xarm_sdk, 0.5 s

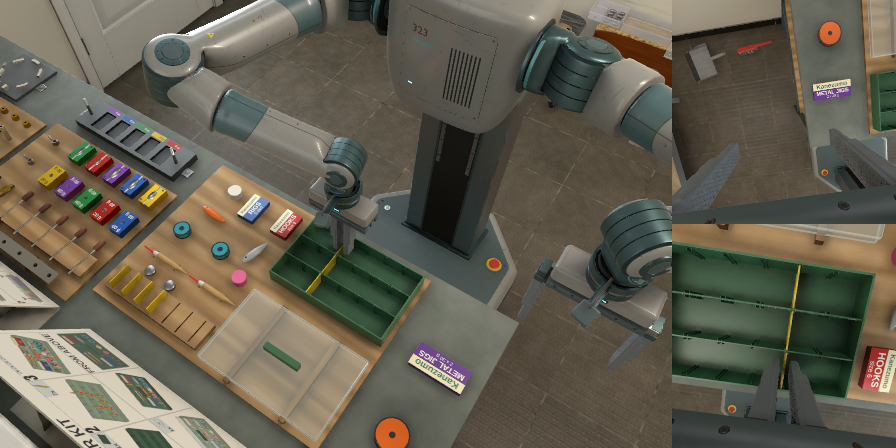R 437 -23 42, 0 0 -100, 1 -100 0, 14. L 494 422 258, 0 0 -100, 0 -100 0, 128. Base. Camera 975 352 1053, -46 -34 -82, -57 82 -1
right.set_servo_cartesian([437.0, -23.5, 42.3, 179.9, 0.0, 0.4])
right.set_gripper_position(92)
left.set_servo_cartesian([493.5, 421.9, 258.4, 180.0, 0.1, 0.0])
left.set_gripper_position(850)
base.move(0.0, 0.0, 0.0)

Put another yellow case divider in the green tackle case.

right.set_servo_cartesian([445.4, -29.7, 66.1, 179.9, 0.0, 0.4])
left.set_servo_cartesian([493.5, 421.9, 258.5, 180.0, 0.1, 0.0])
base.move(0.1, 0.1, 0.0)
